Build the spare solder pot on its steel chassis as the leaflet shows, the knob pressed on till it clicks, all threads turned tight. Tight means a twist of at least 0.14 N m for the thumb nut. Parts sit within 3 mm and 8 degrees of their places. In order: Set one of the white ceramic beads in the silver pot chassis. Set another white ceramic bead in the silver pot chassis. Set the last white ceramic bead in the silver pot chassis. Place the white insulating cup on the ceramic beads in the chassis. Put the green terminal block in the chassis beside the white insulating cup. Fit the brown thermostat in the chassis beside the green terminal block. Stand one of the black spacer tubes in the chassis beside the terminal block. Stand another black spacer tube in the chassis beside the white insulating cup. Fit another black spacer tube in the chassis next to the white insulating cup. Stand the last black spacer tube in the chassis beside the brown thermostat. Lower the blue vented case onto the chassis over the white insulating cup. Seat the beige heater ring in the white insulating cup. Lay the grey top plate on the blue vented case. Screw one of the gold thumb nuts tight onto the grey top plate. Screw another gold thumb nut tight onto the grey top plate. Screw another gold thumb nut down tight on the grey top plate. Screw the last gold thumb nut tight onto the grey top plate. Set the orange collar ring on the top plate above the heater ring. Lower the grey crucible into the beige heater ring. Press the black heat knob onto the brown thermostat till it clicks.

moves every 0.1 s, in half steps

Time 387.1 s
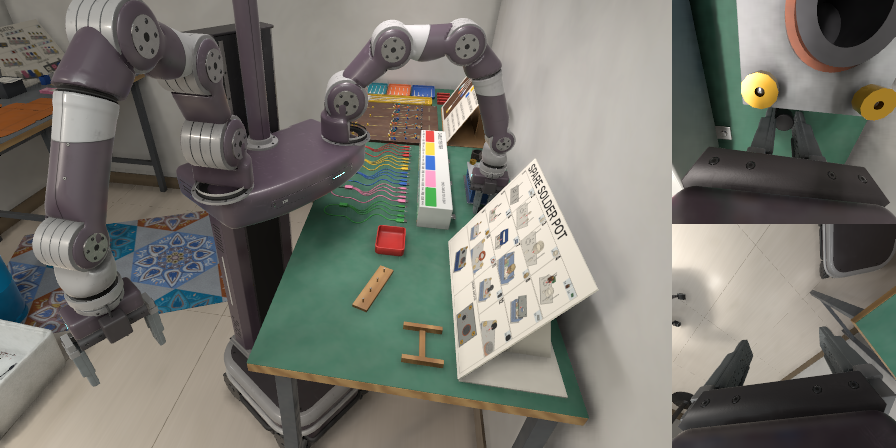C536 R416640353500600501570499572094e427529395 L605672502499600500597501475025e571553504

L499500502
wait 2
L497480501
L497454501
L500424500
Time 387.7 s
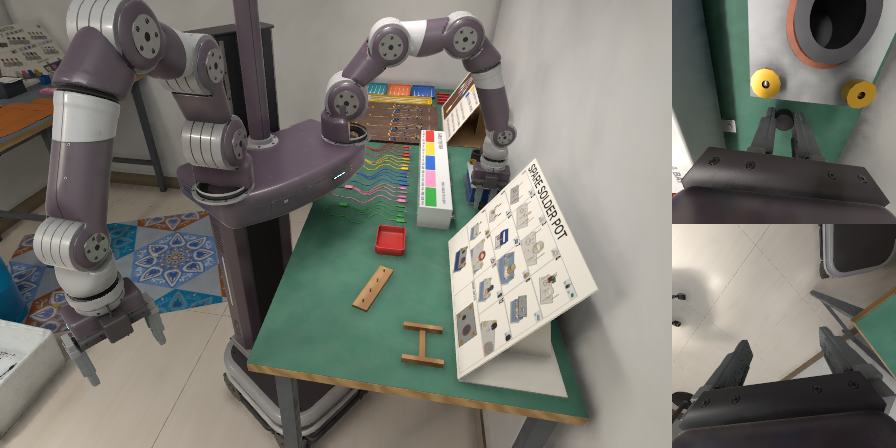C536 R416640353500600501570499572094e427529395 L605665502499600500597500475025e570550504

L500406504
L505408527500498500500
L510424551
L518454580499496502500
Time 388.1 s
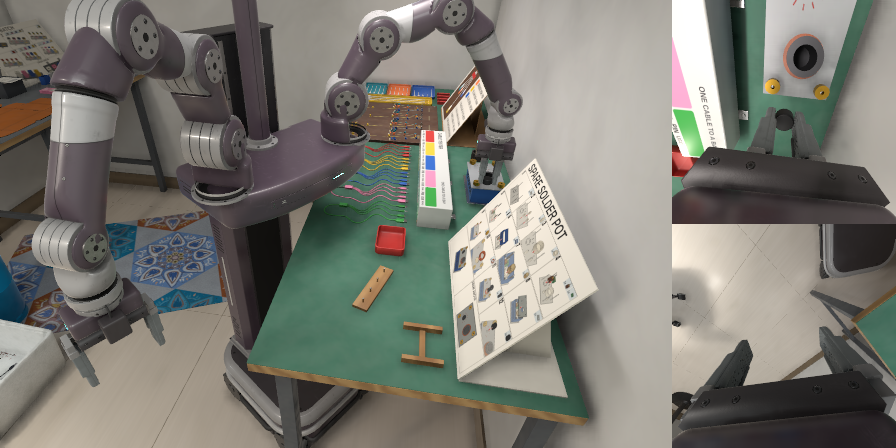C536 R416640352500600501570499572094e427529395 L607648509500600499597500476025e562537507

L522484599501494503500
L526498609502494501500
L525500610501494498500
L522502604501494498500
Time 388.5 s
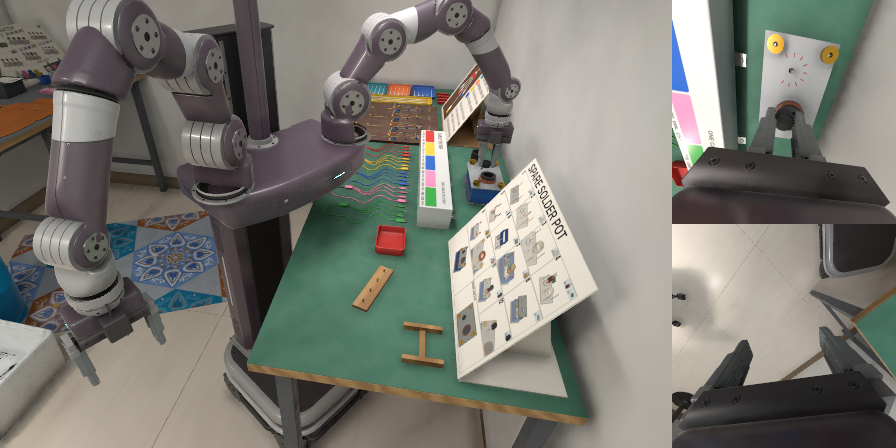C536 R416640353500600501570499572094e427529395 L613647532499600498598500481025e564540519

L519506593503496499500
L514518563503498499500
L507526530
L501518510
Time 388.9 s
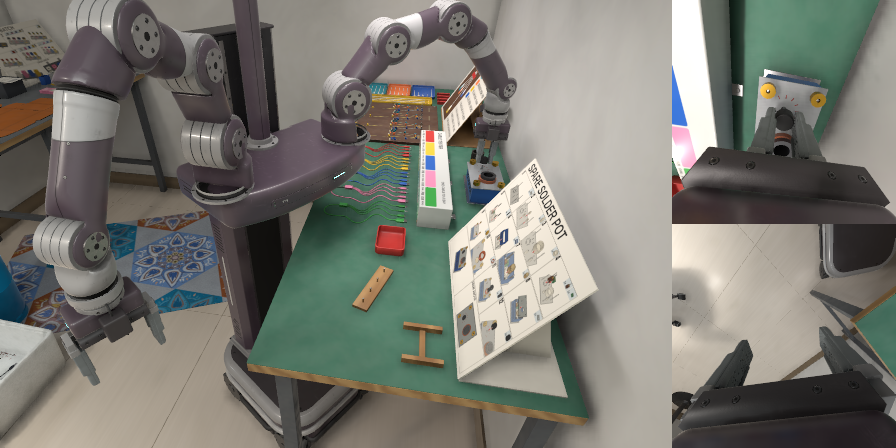C536 R416640353500600501570499572094e427529395 L615651543499600499598501482025e567546527

hold
hold
hold
L499500502
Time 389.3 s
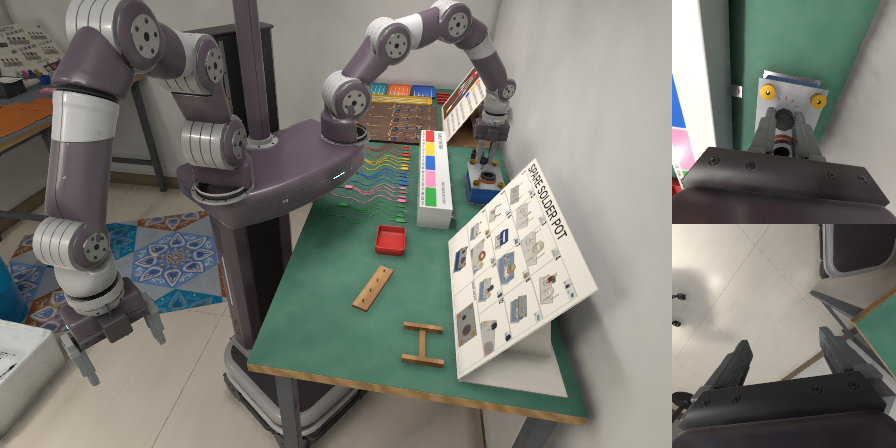C536 R416640353500600501570499572094e427529395 L615652543499600500598500482025e567546527

hold
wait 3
L498500499
L498504499
L498508499
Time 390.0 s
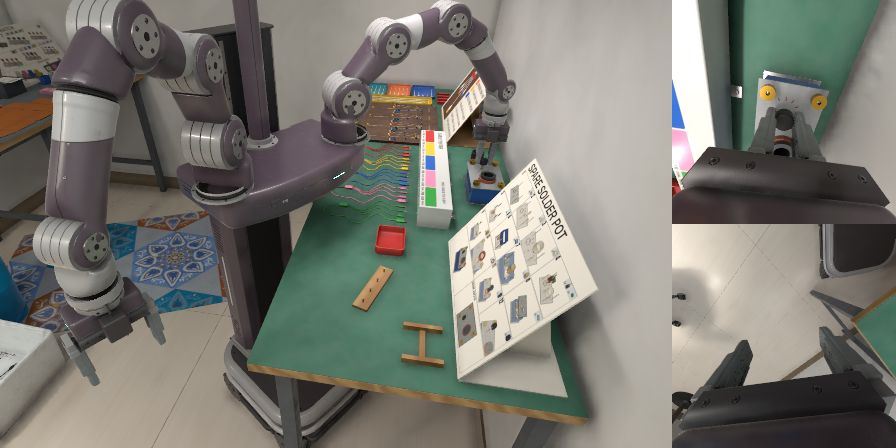C536 R416640353500600501570499572094e427529395 L615652543499600500598501482025e567547527

L500508500
L499508502
L499506502
hold
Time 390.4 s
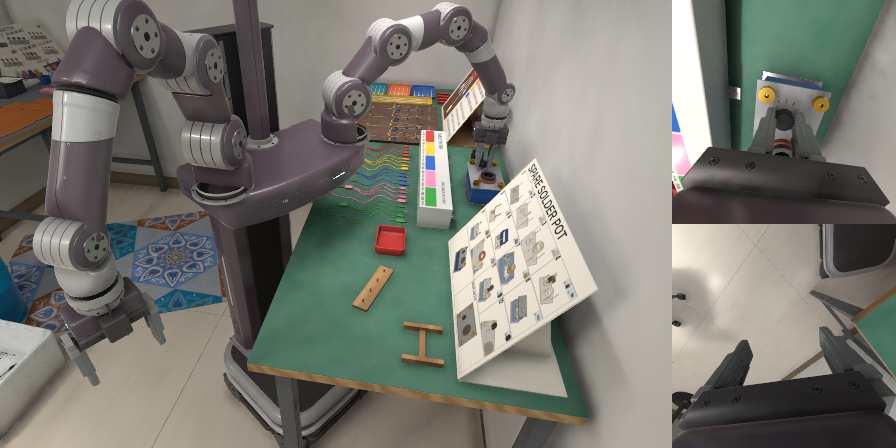C536 R416640353500600501570499572094e427529395 L615654543499600499598501482025e568548527

hold
hold
L498506499
L498512499
L499512502
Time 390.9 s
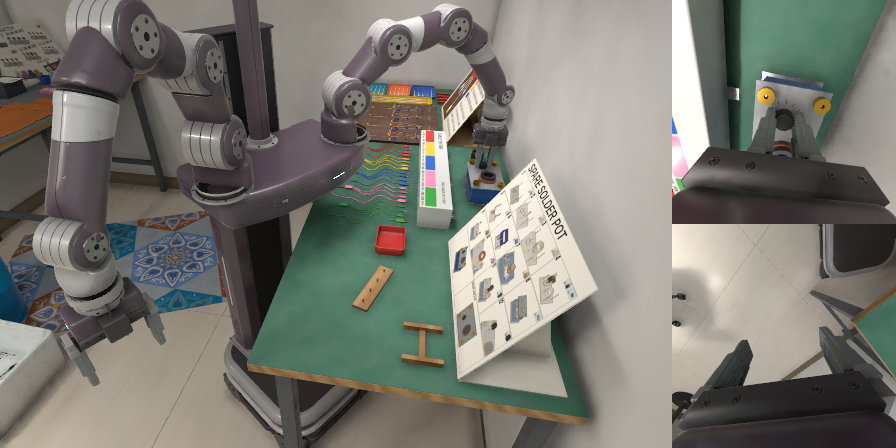C536 R416640353500600501570499572094e427529395 L615656543499600500598500482025e568549527

L499510502
L497514501
L497518501
hold
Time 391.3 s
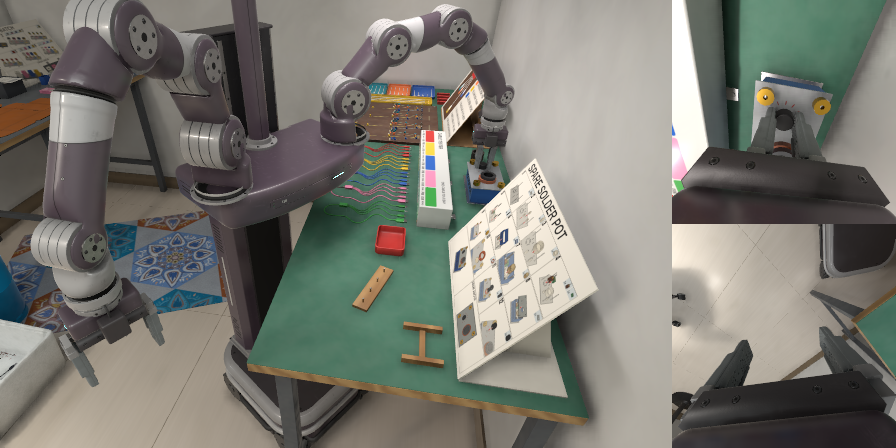C536 R416641352500600501570499572094e427529395 L615656543500600500598500482025e569550528

hold
L499510502
L499502502
L499496502
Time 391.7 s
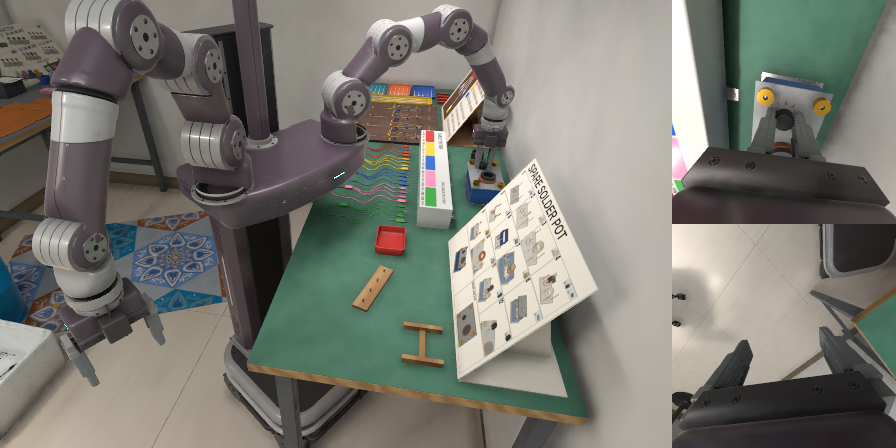C536 R416640353500600501570499572094e427529395 L615656543500600500598500482025e569550528

L499488502
L498482499
L498482499
L500488500
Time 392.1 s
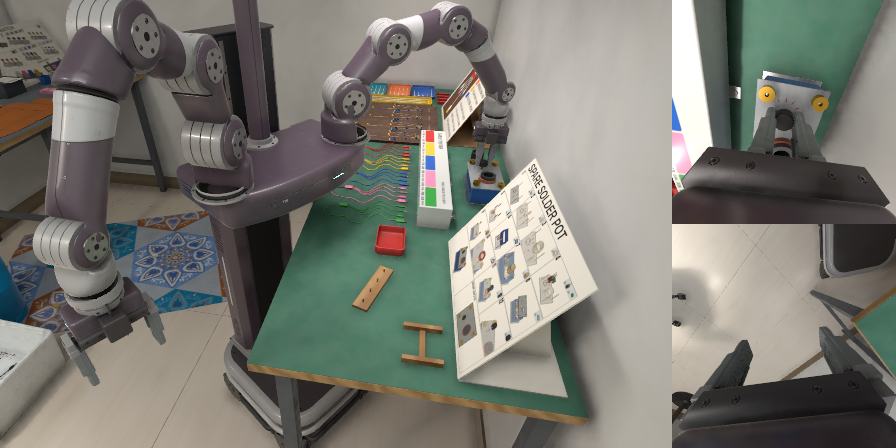C536 R416640353500600501570499572094e428529395 L615654543499600500598501482025e568548527

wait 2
L499494502
hold
L499500502
L500506500
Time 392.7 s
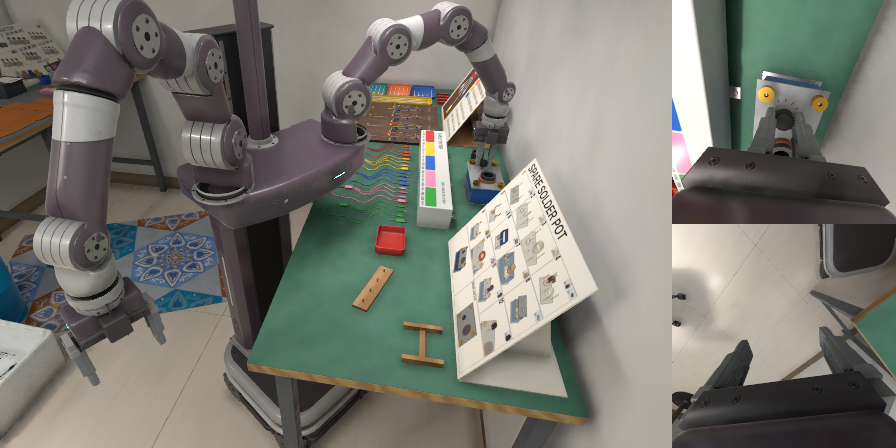C536 R416640353500600501570499572094e427529395 L615654543499600499598501482025e568548527

L500512500
L500514500
hold
L500502500500500500510
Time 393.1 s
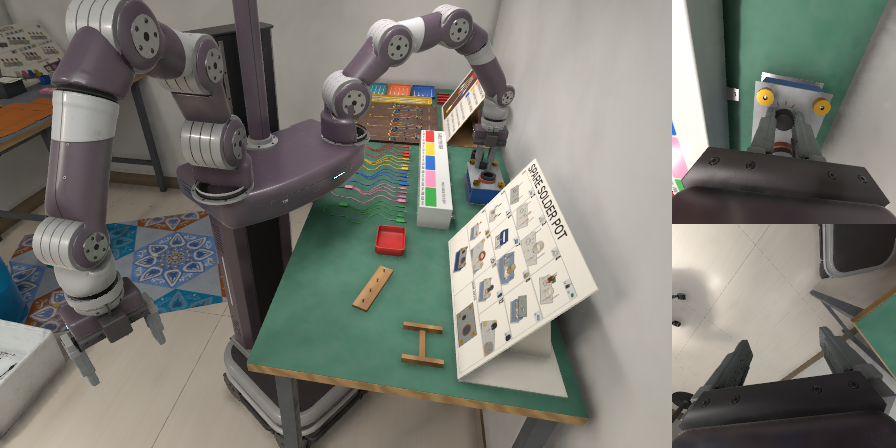C536 R416640353500600501570499572094e427529395 L615656543499600499598501482025e569550528

L500500500500500500509
hold
hold
hold
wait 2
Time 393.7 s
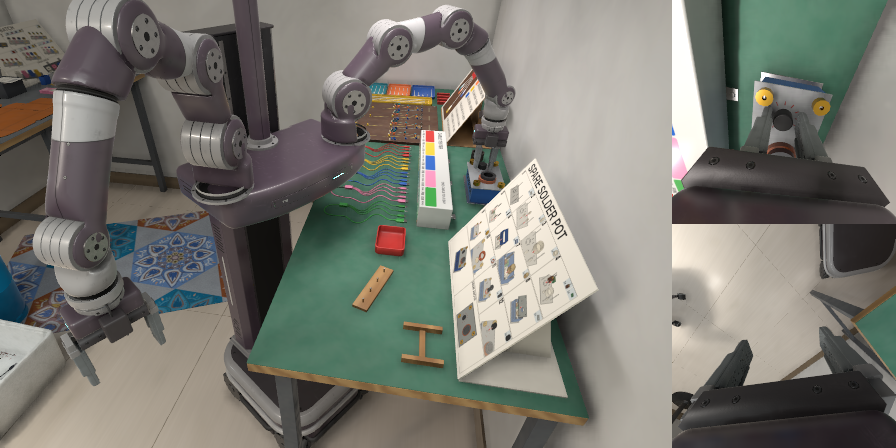C536 R416640353500600501570499572094e427529395 L615656543499600500598501482034e569550528

L496480500
L491460499500498500507
L478454498500488500500
L464460496500476500508
